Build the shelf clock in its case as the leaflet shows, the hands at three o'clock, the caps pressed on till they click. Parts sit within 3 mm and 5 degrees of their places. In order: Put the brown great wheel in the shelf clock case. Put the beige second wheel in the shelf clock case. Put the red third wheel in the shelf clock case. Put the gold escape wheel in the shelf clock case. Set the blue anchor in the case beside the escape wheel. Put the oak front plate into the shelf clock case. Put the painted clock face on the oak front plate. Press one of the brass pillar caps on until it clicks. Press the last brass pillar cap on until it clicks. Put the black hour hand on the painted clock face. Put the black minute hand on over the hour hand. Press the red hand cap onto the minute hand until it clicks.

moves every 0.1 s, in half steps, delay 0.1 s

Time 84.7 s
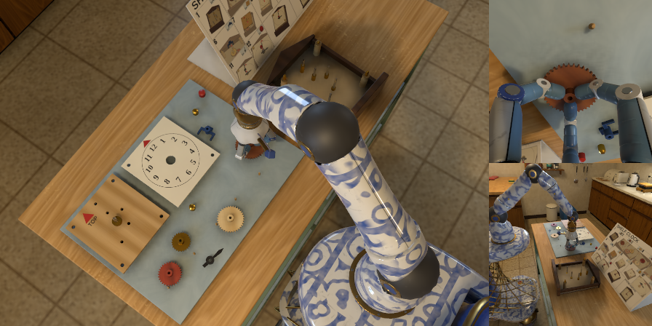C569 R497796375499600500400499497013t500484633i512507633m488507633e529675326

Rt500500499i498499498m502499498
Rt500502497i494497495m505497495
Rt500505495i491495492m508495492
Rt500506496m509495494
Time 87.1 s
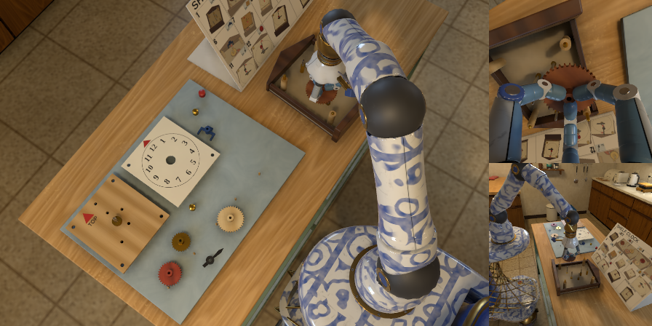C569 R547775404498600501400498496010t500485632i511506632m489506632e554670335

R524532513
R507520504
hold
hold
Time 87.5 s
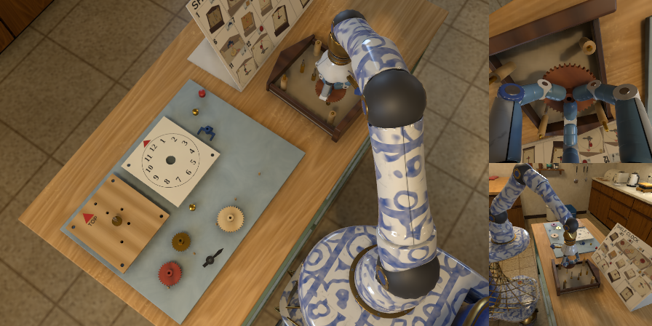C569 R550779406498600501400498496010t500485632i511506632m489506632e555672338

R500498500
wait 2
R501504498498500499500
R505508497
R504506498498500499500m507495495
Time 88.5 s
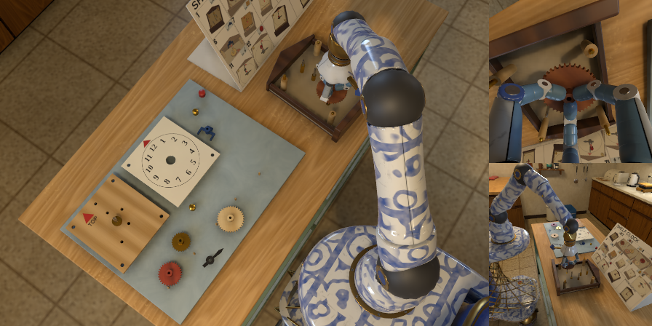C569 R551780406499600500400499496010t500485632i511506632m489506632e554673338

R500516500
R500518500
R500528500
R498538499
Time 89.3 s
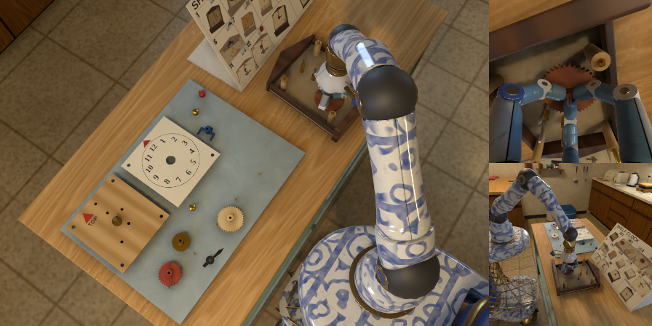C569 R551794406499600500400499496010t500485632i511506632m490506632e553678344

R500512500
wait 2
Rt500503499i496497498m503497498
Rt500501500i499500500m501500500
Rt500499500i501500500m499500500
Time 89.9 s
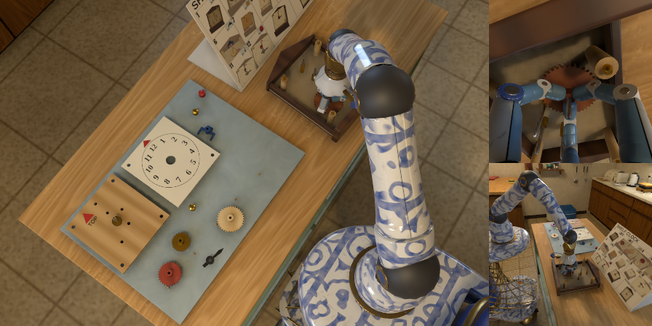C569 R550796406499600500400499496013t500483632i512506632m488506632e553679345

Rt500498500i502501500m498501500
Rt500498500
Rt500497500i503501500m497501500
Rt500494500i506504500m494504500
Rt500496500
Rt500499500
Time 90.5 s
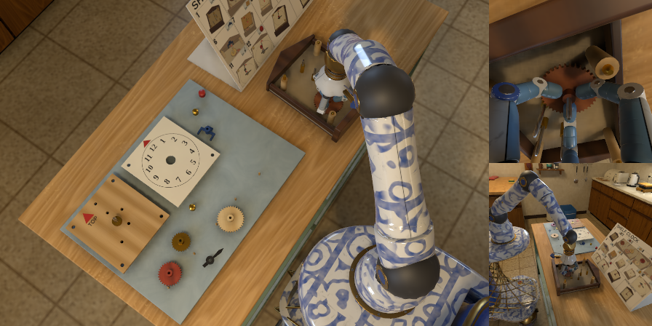C569 R551796406499600500400499496025t500478632i517509632m483509632e553679345

Rm498502501
hold
hold
R500478500
R500452497
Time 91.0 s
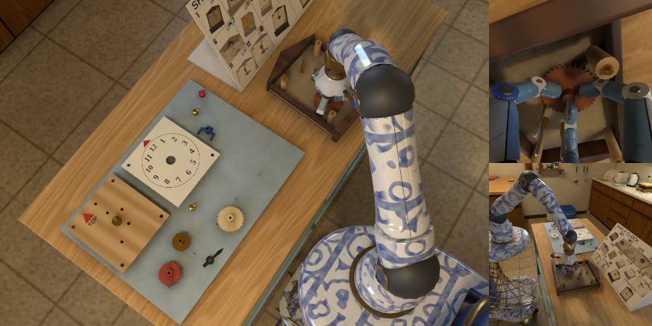C569 R550794406499600500400499496027t500478632i518511632m481511633e553678344

R495428493
R489418485
R469434460500506500500
R449458434498512499500
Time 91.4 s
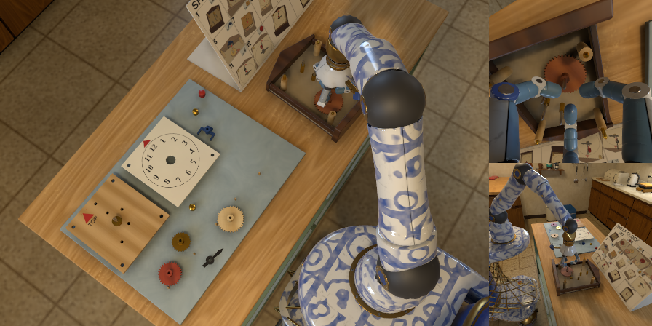C569 R547779401499600501400499498027t500478632i518511632m481511633e554669334

R436480421498514499500e470466440
R435494417498516499500
R435498417498516499500
R435498417500514500500
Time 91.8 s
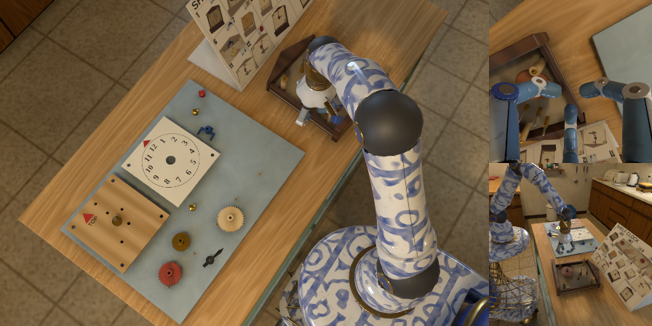C569 R533776384499600501401499510027t500478632i518511632m481511633e548662321

R434500414500514500500
R435500417498514499500
R435500417497514500500
R435500417497514500500
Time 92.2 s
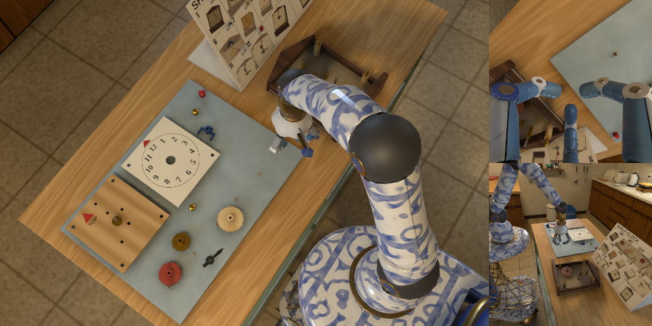C569 R518776365500600501402499521027t500478632i518511632m481511633e545659311

R436500415500514500500
R436500418500514500500
R436500418499514502500
R435502417499514502500
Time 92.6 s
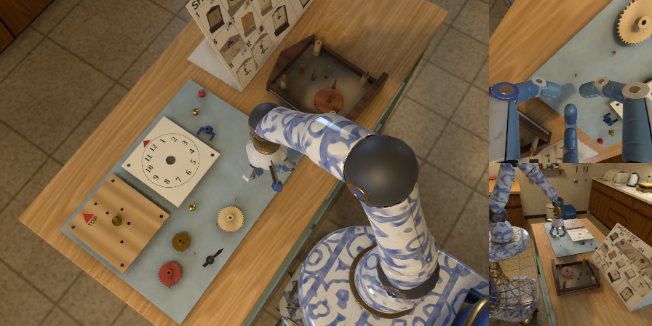C569 R503776347500600501405499531027t500478632i518511632m481511633e542657302

R436506418499516502500
R436514421500518500500
R443532429500514500500
R453548441499508502500
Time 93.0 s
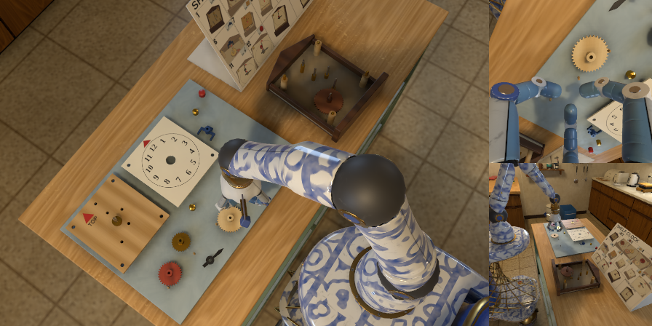C569 R489780330500600502409499543027t500478632i518511632m481511633e535659296

R473548464
R491540486
R498524496
R500508500
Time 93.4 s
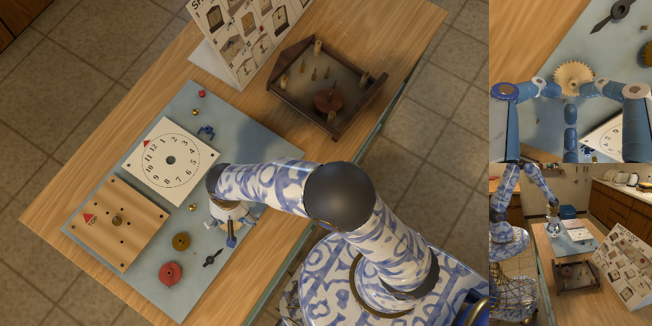C569 R485789325499600501410499544027t500478632i518511632m481511633e528662297

hold
hold
R496514502
R493528499
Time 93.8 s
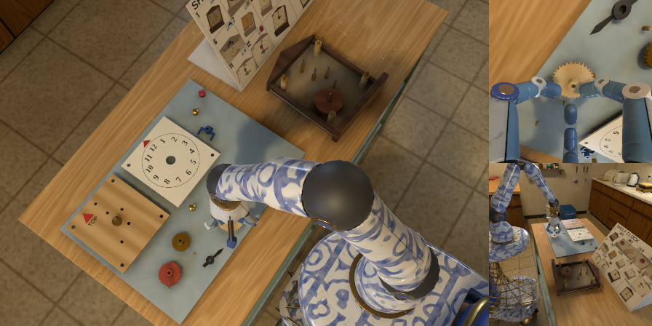C569 R485790325499600501410499544027t500478632i518511632m481511633e528663297

R493532499
R498528499
R500516500499500502500
hold
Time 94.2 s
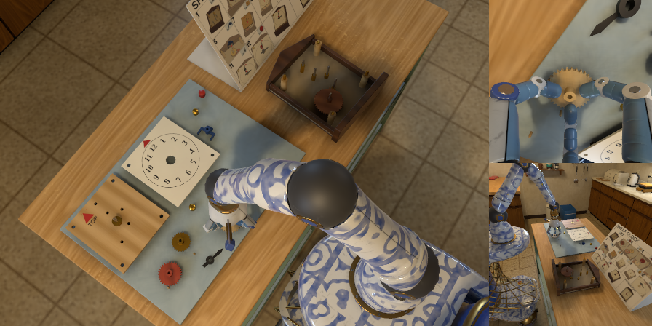C569 R484796325499600501410499544027t500478632i518511632m481511633e524666299

hold
hold
Rt500505501i496498501m504497500
hold
Rt500505500i496498500m504497500
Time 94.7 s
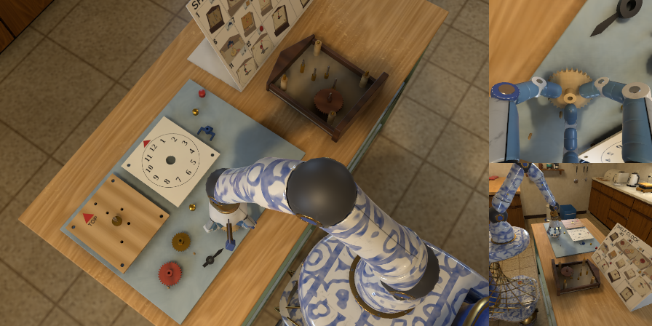C569 R484796325499600500410499544023t500481633i517510633m483510633e524666299

Rt500504500i495497500m505497500
Rt500504500i495497500m505498500
Rt500504500i495497500m505498500
Rt500500499i498499498m502499498
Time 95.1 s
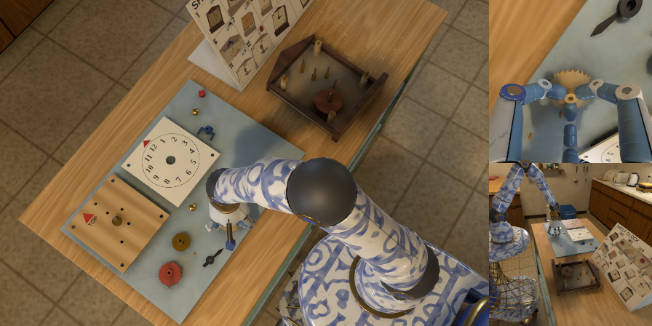C569 R484796325499600500410499544012t500486633i512507634m488507633e524666299

Rt500503497i495497495m505497495
Rt500505495i492495493m508495493
Rt500506496i491495494m509495494
Rm508496495
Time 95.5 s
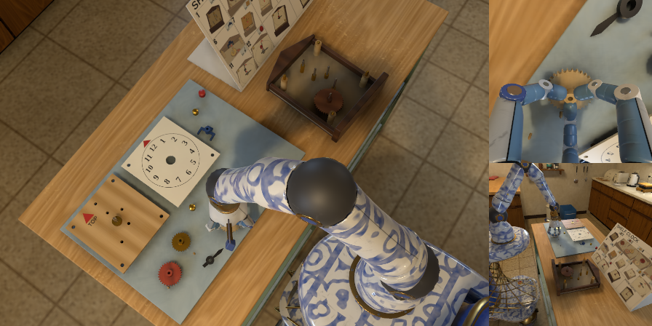C569 R484796325499600500410499544011t500486632i512506632m489506632e524666299

hold
hold
R502490501
R502476501
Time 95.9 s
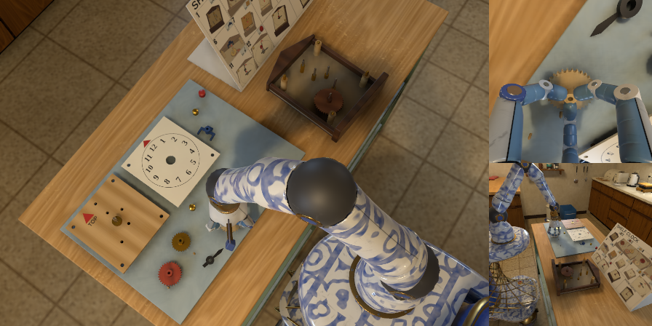C569 R484795325499600500410499544010t500486632i511506632m489506632e524666299

R500456500
R502440504
R515424519
R528418538
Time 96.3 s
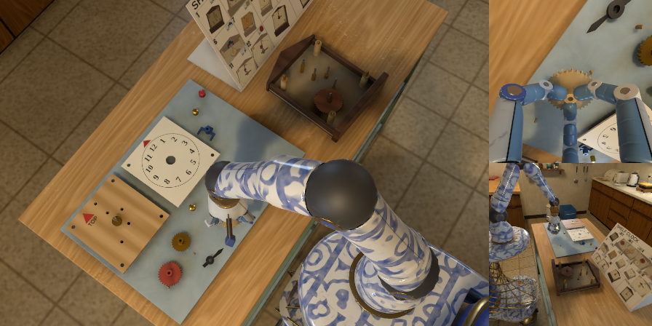C569 R485782327498600500410498544010t500486632i511506632m489506632e533660297

R545436561500504500500
R556460578500506497500
R564480588500506497500
R566492589500506500500e512502523
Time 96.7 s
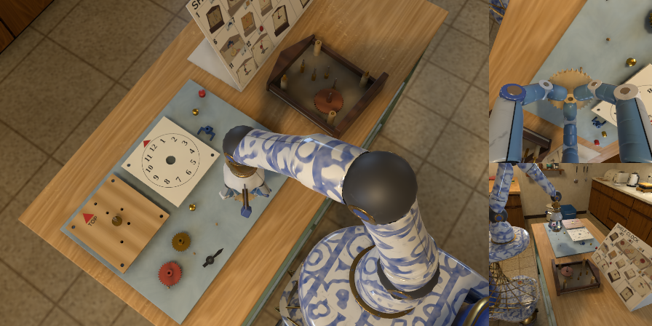C569 R497772342499600500412499547010t500486632i511506632m489506632e543656299

R566498589500506500500
R566500589
R566502589501504498500
R566500589501506498500
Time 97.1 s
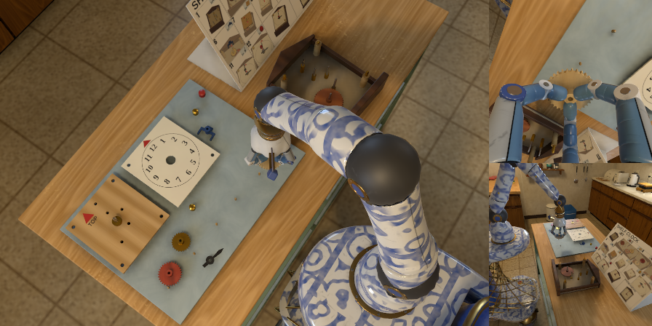C569 R512772362499600500413499550010t500486632i511506632m489506632e544658307

R567500587500506500500
R567500587500504500500
R566500589503504500500
R564500588503506500500
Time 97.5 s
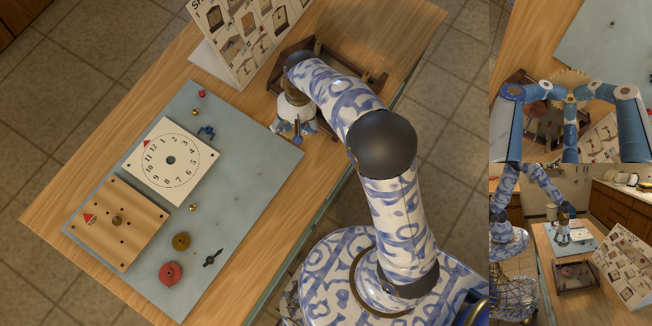C569 R527772381499600500415499553010t500486632i511506632m489506632e545662317

R566500589500506500500
R566500589500506500500
R566502589
R566504586503504500500
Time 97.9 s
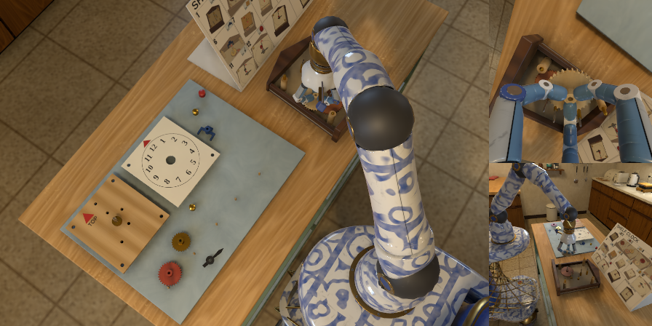C569 R542772400499600499417499556010t500486632i511506632m489506632e548668331

R564512585503506500500
R556522575502506501500
R538530551
R519534524
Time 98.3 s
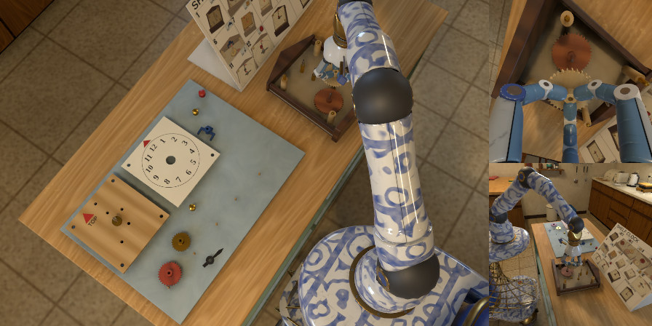C569 R555776416498600499419499559010t500486632i511506632m489506632e552678343

R506522508
hold
hold
hold
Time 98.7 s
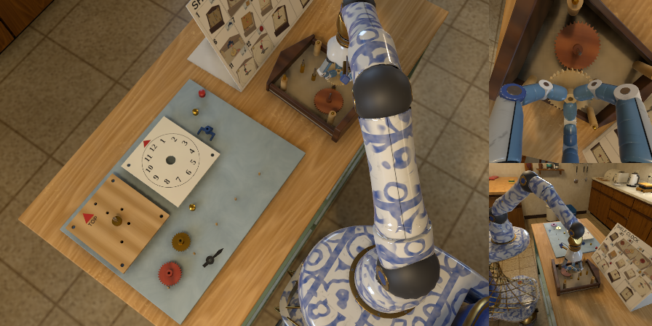C569 R556779417498600500419499559010t500486632i511506632m489506632e552679345

hold
hold
R498506499498500499500
R498514499i492494494m507496496
R500518500
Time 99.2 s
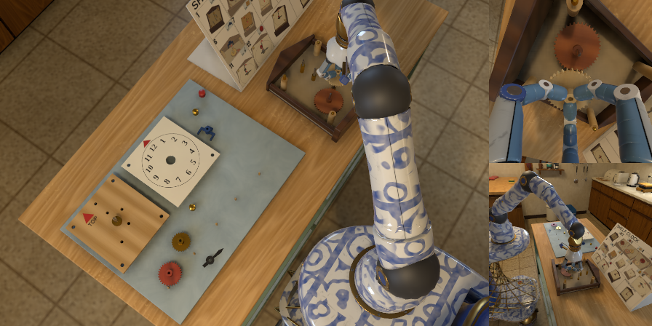C569 R555781417499600499419499559010t500486632i511506632m489506632e552680345

R500518500
R500524500
R500532500
R500538500
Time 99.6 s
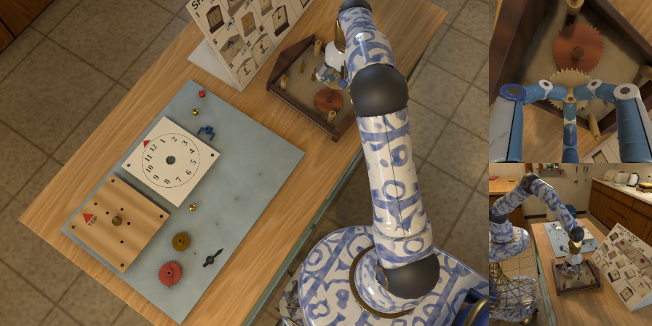C569 R555786417499600499419500559010t500486632i512506632m489506632e552683347

R500538500e490518512
R498530499
R498520499
hold
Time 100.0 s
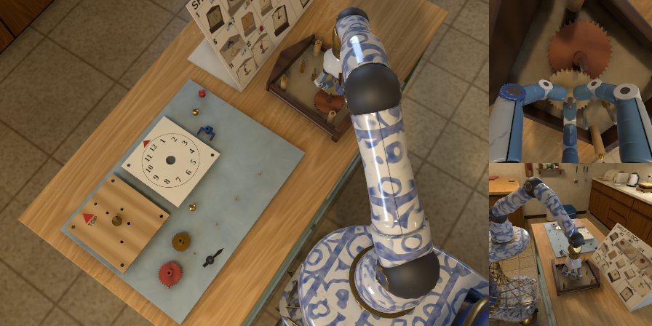C569 R555793417499600499419500559010t500486632i512506632m489506632e550686349

R500502500
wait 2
Rt500503498i496497497m504498498
Rt500499500i499500500m501500500
Ri501500500m499500500
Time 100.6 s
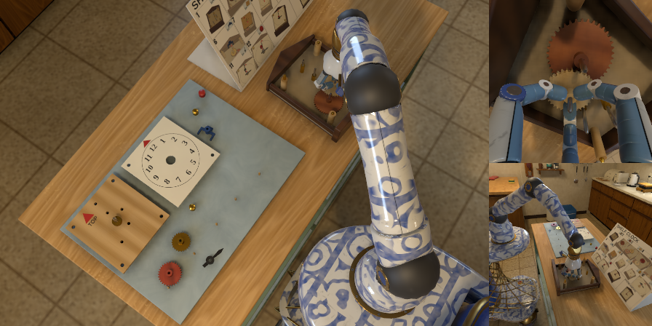C569 R555793417499600499419499559011t500486632i512506632m488506632e550686349

Rt500499500i501501500m499501500
Rt500498499i502501499m498501499
Rt500497500i502501500m498502500
Rt500494500i506504500m494504500
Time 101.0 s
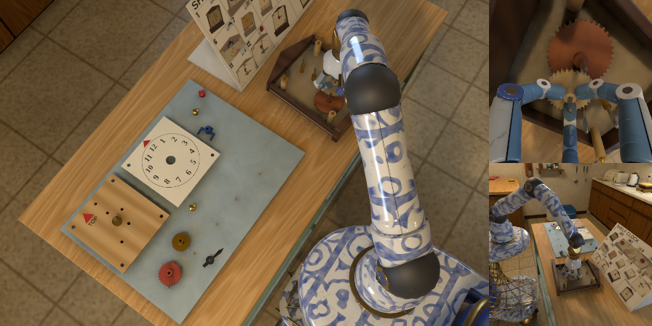C569 R555793417499600499419499559016t500483632i514507632m486507632e550686349

hold
hold
Ri501501500
hold
Rm500501500
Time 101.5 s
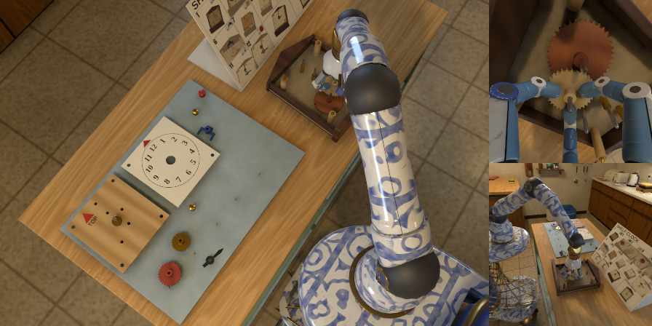C569 R555793417499600499419499559028t500478632i519511632m481511632e550686349

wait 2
R500478500
R498454499
R492432488
R480424474
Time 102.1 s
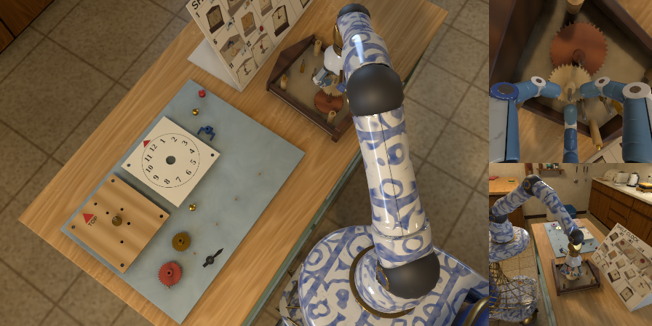C569 R555784416499600500419499559028t500478632i519511632m481511632e551681346

R458442450498496499500
R441468430498494499500
R434488421500494500500
R433496418500492500500
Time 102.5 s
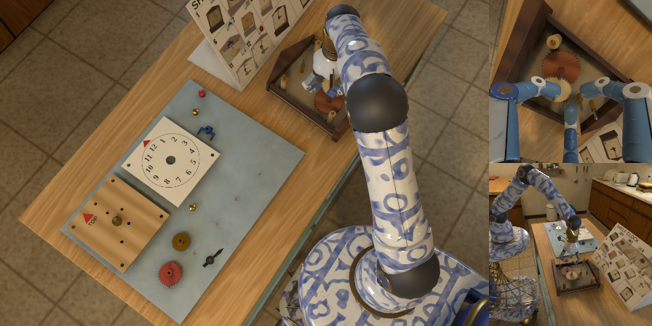C569 R543776402499600500417499556028t500478632i519511632m481511632e547670333

R433498418498492499500
R432500417498494499500
R432500417497494500500
R432500417497494500500
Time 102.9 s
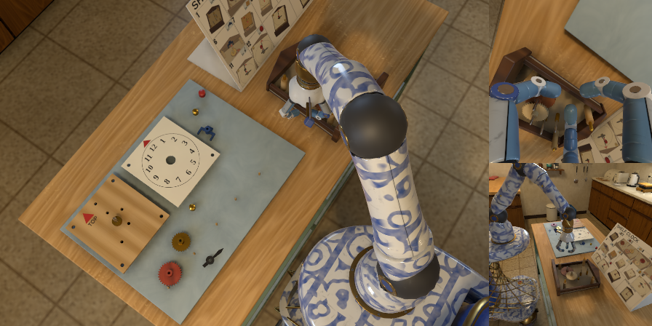C569 R528776385499600500414499552028t500478632i519511632m481511632e543664321

R433500418500494500500
R435498419500494500500
R433498418497494500500
R432500420497494500500
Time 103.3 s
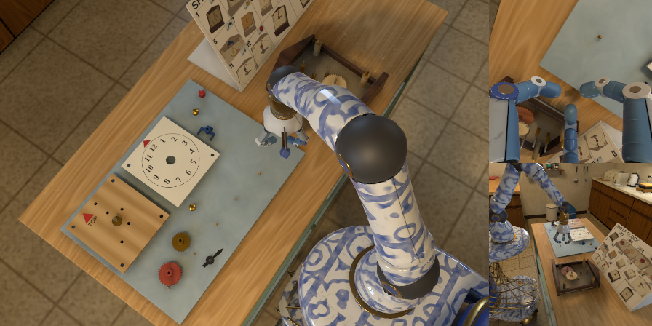C569 R512776367499600500412499548028t500478632i519511632m481511632e541660311

R432500420500494500500
R433500418500494500500e483496459
R433500418500494500500e482498460
R434500421500494500500e482500466
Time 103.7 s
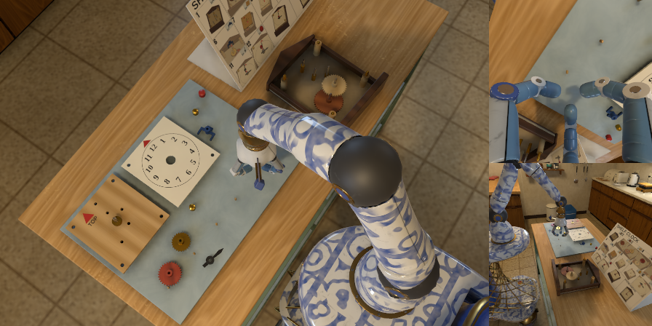C569 R497776349500600501410499544028t500478632i519511632m481511632e537659302

R434500421499492502500
R433500418499492502500
R432500417500494500500
R432500420500494500500
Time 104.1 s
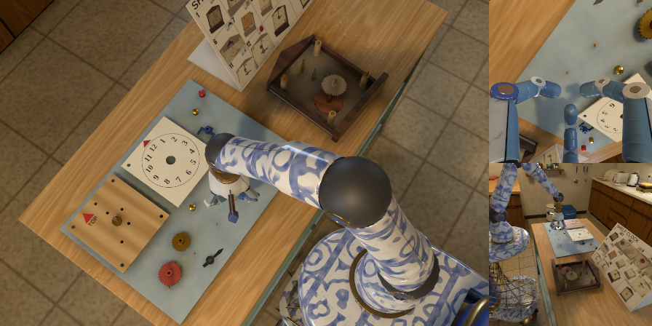C569 R482776331500600501408499539028t500478632i519511632m481511632e532660296

R432500420499494502500
R435500419499494502500
R433500418499494502500
R432502420500494500500
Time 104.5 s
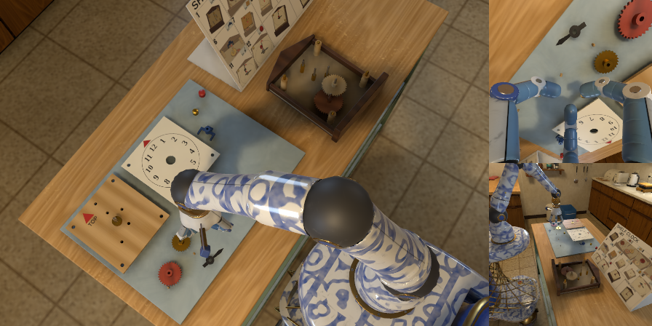C569 R466776313499600501406499535028t500478632i519511632m481511632e526663289

R434508421500494500500
R435516422499492502500
R441532430
R452548442500496503500
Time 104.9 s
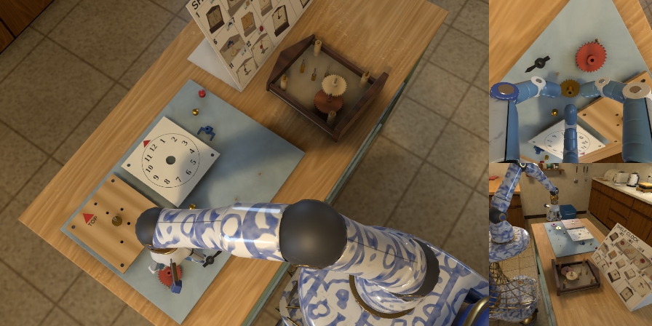C569 R452780296500600500405500531028t500478632i519511632m481511632e517670283

R472550465
R489540485
R497522497
hold
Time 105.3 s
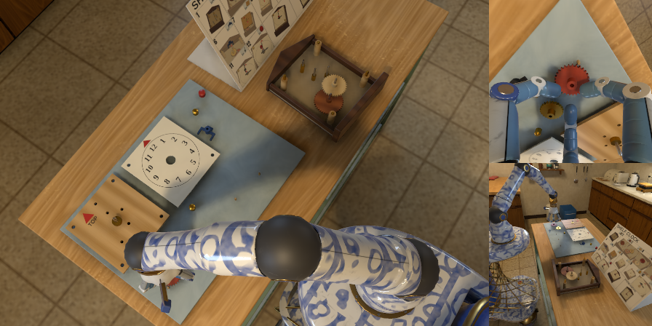C569 R448789291499600501404499529028t500478632i519511632m481511632e511675281

R502500501
hold
R500502500
R497514500
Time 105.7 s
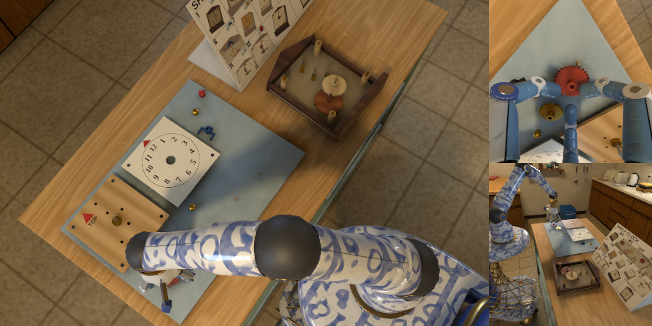C569 R448789292499600501404499530028t500478632i519511632m481511632e511675281

R497526500
R497530500
R500528500
R500516500
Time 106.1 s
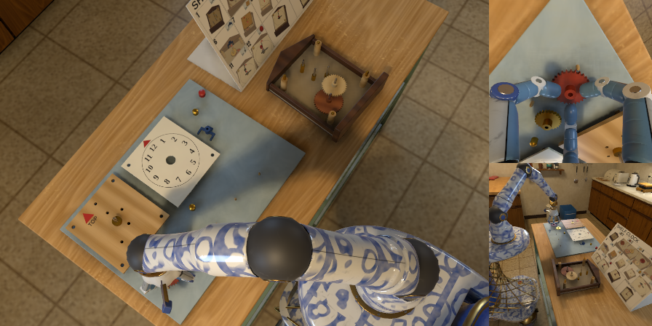C569 R447795292499600501404499530028t500478632i519511632m481511632e508678282

hold
hold
Rt500503500i498499500m502499500
Rt500505500i496498500m504497500
Ri496498500
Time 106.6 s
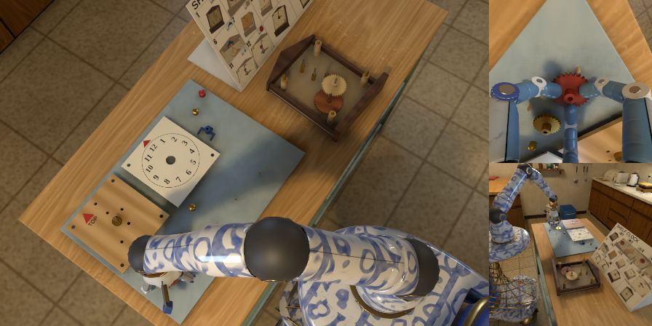C569 R447796292499600501404499529024t500481632i517510633m483510632e508678282

Rt500504500i496498500m504497500
Rt500503500i496498500m504498500
Rt500503500i496497500m504498500
Rt500504500i496497500m504498500
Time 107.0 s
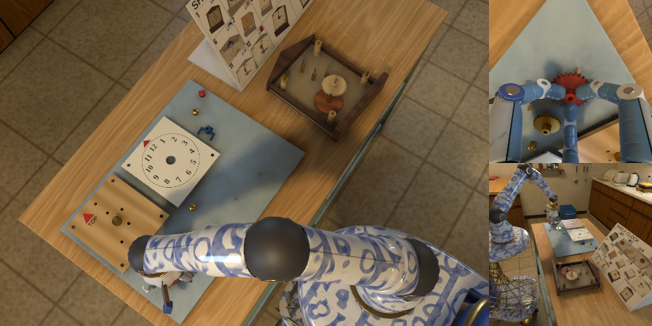C569 R447796292499600501404499529014t500485632i513507633m487507633e508678282

Rt500499500i499500500m501500500
Rt500501498i497498497m503498497
Rt500504497i493496495m507496495
Rt500506496i491495493m509495493
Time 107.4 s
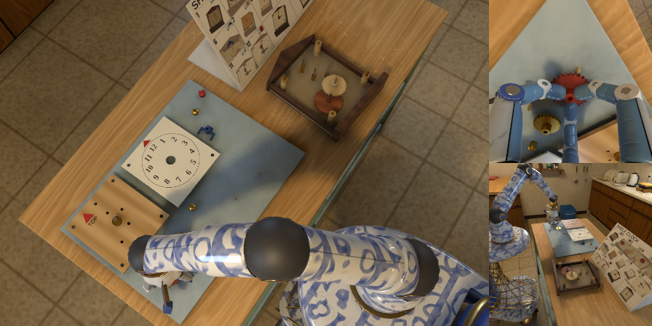C569 R447796292499600501404499529011t500485632i512506632m488506632e508678282

Ri492496494m508496495
hold
hold
R500490500
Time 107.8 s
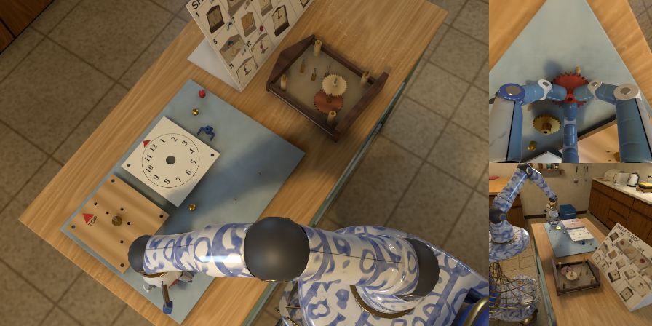C569 R447796292499600501404499529010t500486631i511506632m489506631e508678282

R500478500e511490494
R502460501e517482493
R503442503
R512426516
